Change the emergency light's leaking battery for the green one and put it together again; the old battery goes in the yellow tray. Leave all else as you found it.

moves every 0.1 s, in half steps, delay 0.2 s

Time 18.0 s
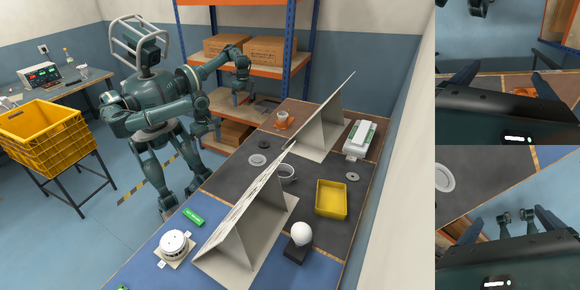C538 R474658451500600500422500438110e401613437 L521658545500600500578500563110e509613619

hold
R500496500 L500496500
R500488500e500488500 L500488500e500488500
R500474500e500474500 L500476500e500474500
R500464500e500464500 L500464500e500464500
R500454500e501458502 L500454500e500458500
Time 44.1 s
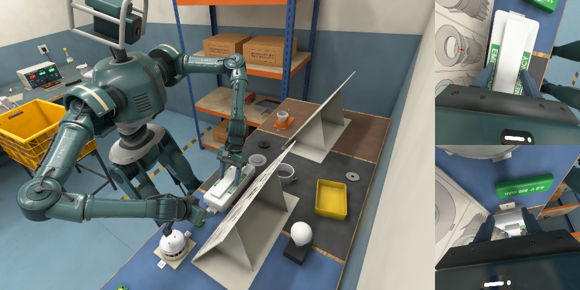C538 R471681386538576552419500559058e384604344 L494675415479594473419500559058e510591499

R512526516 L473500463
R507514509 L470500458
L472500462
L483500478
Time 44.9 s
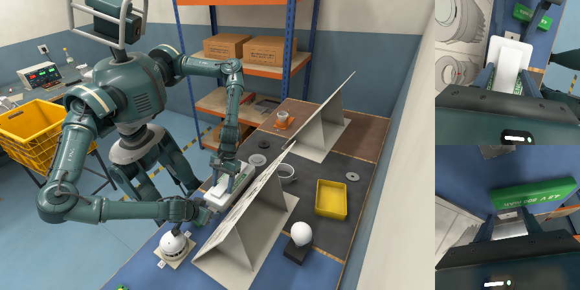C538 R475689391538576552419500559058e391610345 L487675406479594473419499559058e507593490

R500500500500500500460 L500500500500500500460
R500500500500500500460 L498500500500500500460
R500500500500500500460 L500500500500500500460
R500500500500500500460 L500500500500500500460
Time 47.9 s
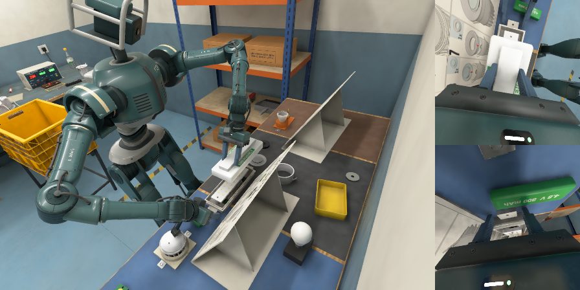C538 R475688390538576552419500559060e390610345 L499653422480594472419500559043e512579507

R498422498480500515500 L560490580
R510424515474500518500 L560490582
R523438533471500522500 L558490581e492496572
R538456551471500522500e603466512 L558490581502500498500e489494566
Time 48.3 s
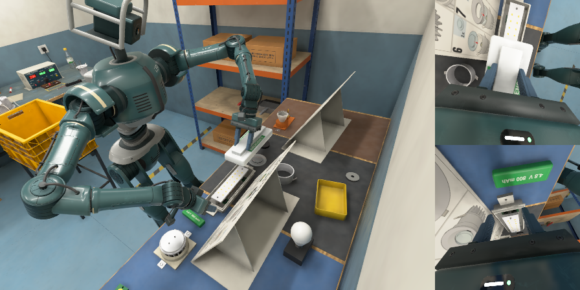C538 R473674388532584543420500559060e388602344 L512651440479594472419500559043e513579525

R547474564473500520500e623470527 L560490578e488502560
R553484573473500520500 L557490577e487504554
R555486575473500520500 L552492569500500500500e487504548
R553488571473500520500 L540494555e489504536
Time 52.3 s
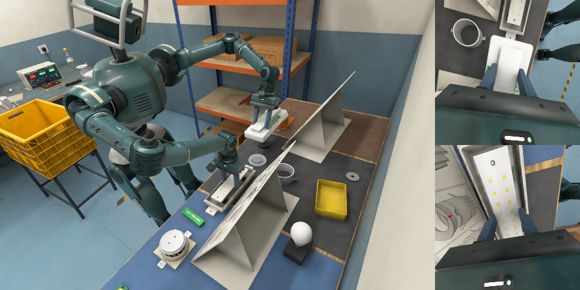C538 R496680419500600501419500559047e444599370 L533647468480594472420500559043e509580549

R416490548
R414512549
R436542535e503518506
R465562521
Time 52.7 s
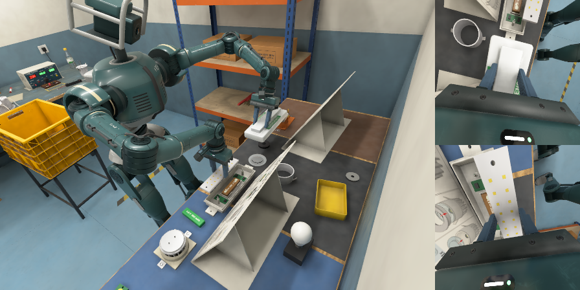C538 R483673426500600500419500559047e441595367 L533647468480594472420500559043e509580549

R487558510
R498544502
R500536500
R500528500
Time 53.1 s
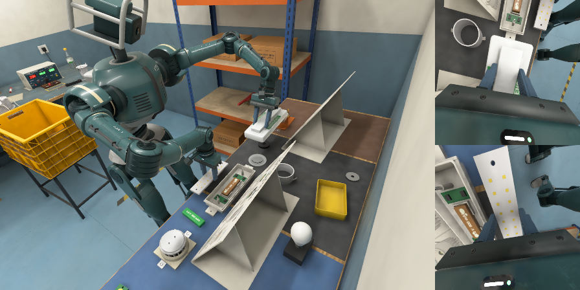C538 R474684431500600500419500559047e442600369 L533647468480594472419500559043e509580549

R500516500
hold
hold
R500500500500500500513
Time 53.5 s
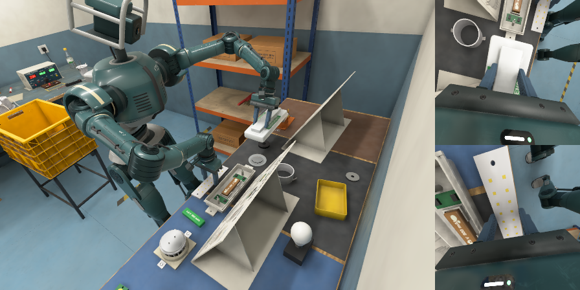C538 R474690431500600501419499559047e442604370 L533647468480594472420500559043e509580549

hold
hold
hold
hold
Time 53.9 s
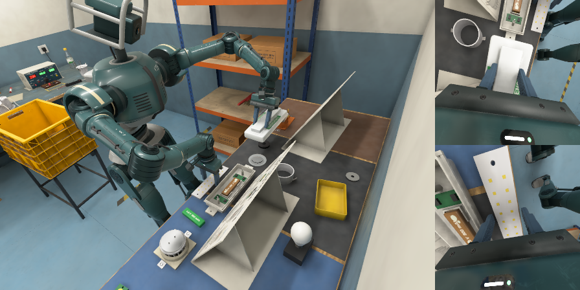C538 R474690431500600501419500559060e442604370 L533647468480594472420500559043e509580549

hold
R500476500
R500450500
R500430498
R503422495500500500490
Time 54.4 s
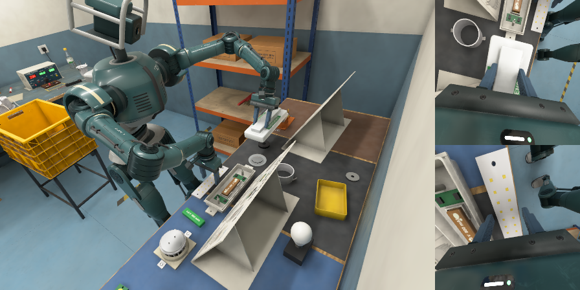C538 R474686431500600501419500559060e442603370 L533647468480594472420500559043e509580549

R528426484
R556440468
R575466457
R580490454
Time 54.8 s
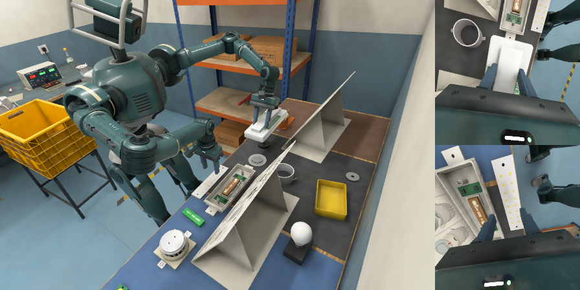C538 R478671429500600501419500559050e441594367 L533647468480594472420500559043e509580549

R567500462
R547500473
R524500486
hold
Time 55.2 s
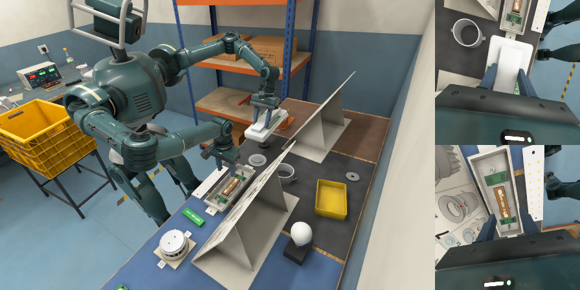C538 R494668420500600501419499559050e442593368 L533647468480594472420500559043e509580549

hold
hold
hold
R500522500500500500492e505502505
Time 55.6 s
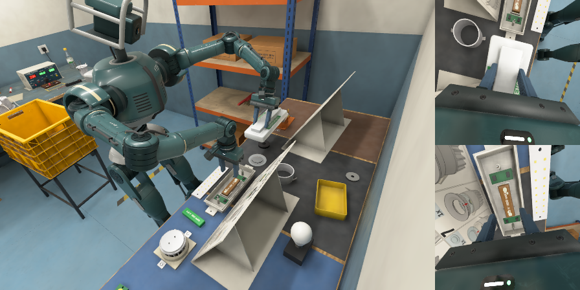C538 R496668419500600501419500559050e443593369 L533647468480594472420500559043e509580549

R500544500e507514509
R500558500e505530509
R500564500
R498558500
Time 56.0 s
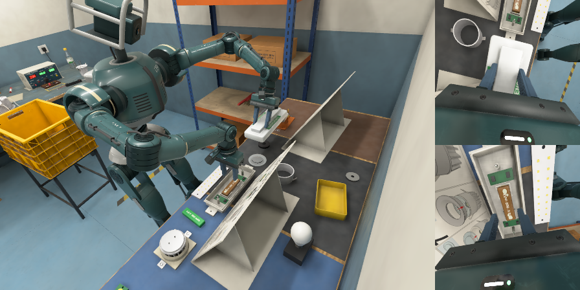C538 R496674419500600501419499559042e443594369 L533647468480594472420500559043e509580549

R500546500498500498500
R500536500
R500528500
R500516500
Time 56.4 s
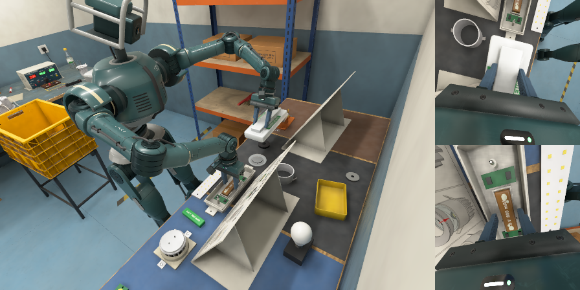C538 R496686419500600500419500559042e444601371 L533647468480594472420500559043e509580549

hold
hold
R500498500500500500460
R500500500500500500460
R500500500500500500460
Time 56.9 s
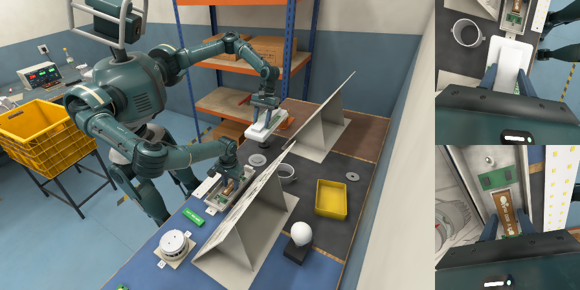C538 R496689419500600500419500559042e445603372 L533647468480594472420500559043e509580549

R500500500500500500467
hold
hold
hold
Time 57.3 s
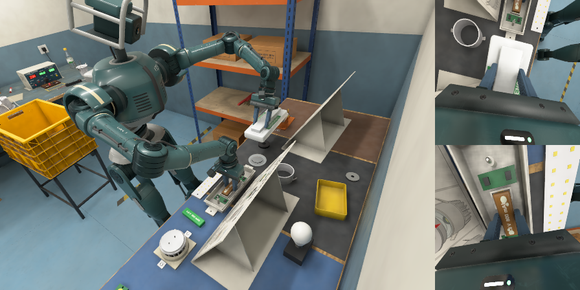C538 R496689419500600500419500559029e445603372 L533647468480594472420500559043e509580549

hold
R500478500500506500500
R500452500500514500500
R500430500500522500500
R500418500500528500500
R500416500500528502500
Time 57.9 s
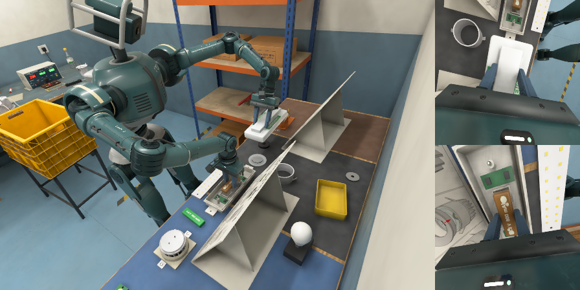C538 R496682419500600500424501565029e444601371 L533647468480594472420500559043e509580549

R498420500500526502500
R498436500500522500500
R498454500500516500500
R500476500
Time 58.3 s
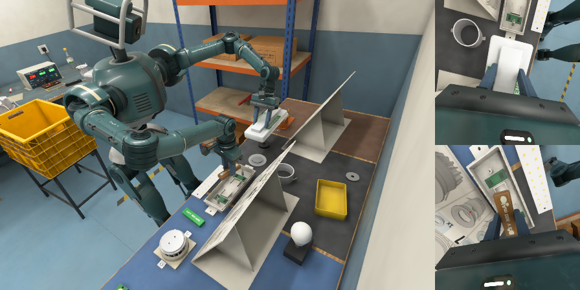C538 R496664419500600500439500579029e443592369 L533647468480594472420500559043e509580549

hold
hold
hold
B502502506
B506504515
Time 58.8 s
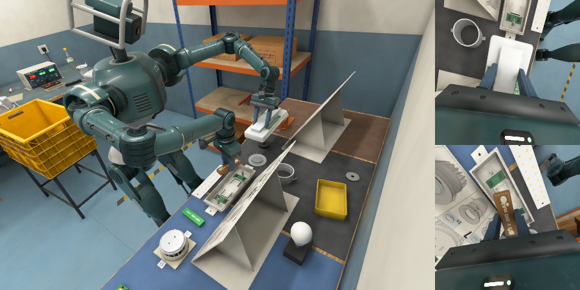C538 R496660419500600500443500582029e442589368 L533647468480594472420500559043e509580549

B511507527
B515510537
B519514547
L500500502 B522516555
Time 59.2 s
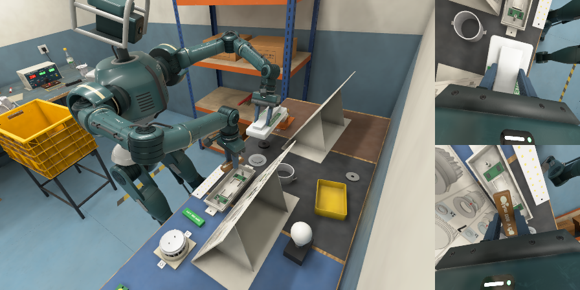C538 R501660423500600500439500579029e450589370 L536647474481594472417500556043e509580554

B524518563
B526520569
B528522574
B530522576
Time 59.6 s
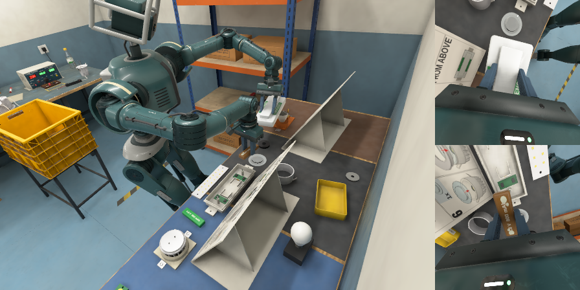C538 R520660443500600500427500568029e478589382 L546647499486594469409500541043e506580573

B530523578
B530523578
B529522576
B528521573
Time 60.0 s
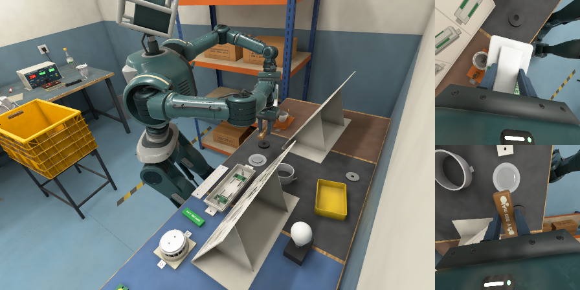C538 R540660475500600500413500550029e513589407 L553648536493594466402500519043e497580599

B526520569
B524518563
B521516555
B518513546
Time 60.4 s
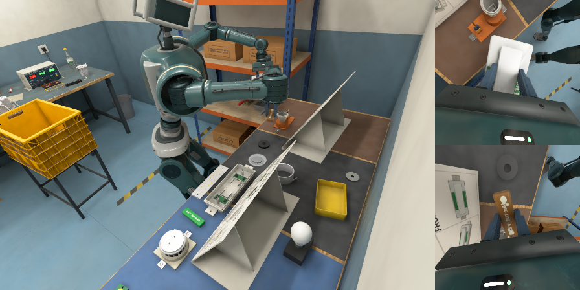C538 R552660510500600500404500529029e541589437 L551647572501594466400500497043e482580621

B514510537
B511507527
B506504516
hold
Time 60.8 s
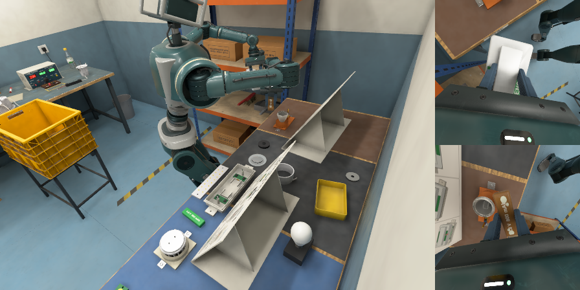C538 R555660534500600500401500515029e556589460 L545648595506594466402500482043e470580633

hold
hold
hold
hold
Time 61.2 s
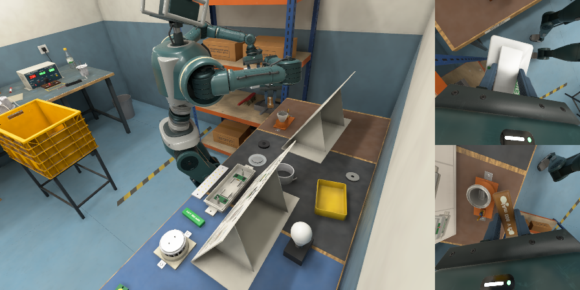C538 R555660538500600500401500512029e558589465 L543647599507594466402500480043e467580635

hold
R500474500
R500448500
R500426500
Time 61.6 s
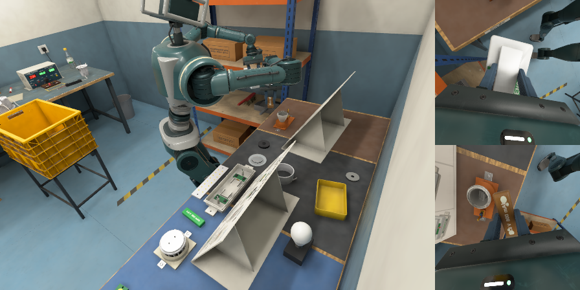C538 R556660538500600500401500512029e558589465 L543647599507594466402500480043e467580635

R498420493
R495426462
R491440430
R489466404
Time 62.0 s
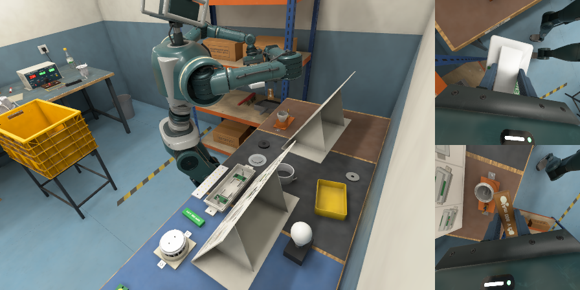C538 R556646538500600500401500512029e558582463 L543647599507594466402500480043e467580635

R486488392
R489500389
R492500389e471500389
R496502387
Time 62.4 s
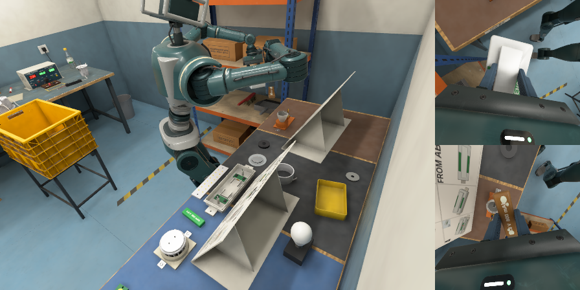C538 R553637519501600501401500512029e556578444 L543647599507594466402500480043e467580635

R503502388
R512502387
R519500388
R525500390
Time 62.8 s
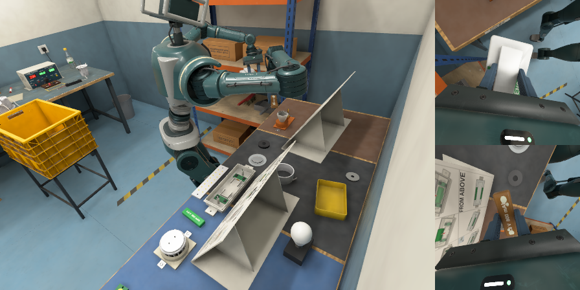C538 R552637495500600501401500512029e548580419 L543647599507594466402500480043e467580635

R531500392
R536502395
R538500396
R539500394
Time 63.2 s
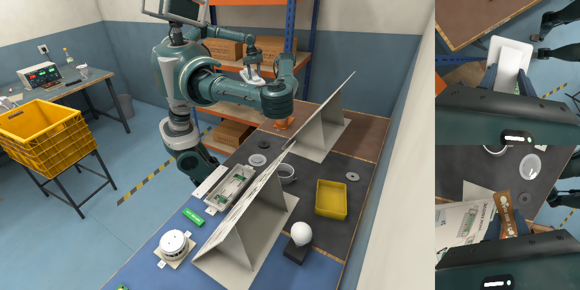C538 R557637471500600501401500512029e533584399 L543647599507594466402500480043e467580635

R539500394
R538500396
R538500396
R538498396
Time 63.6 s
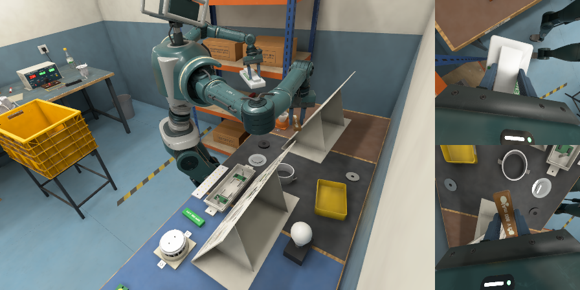C538 R566637448500600500401500512029e519588389 L543647599507594466402500480043e467580635

R538500396
R538500396
R539500397
R538508399
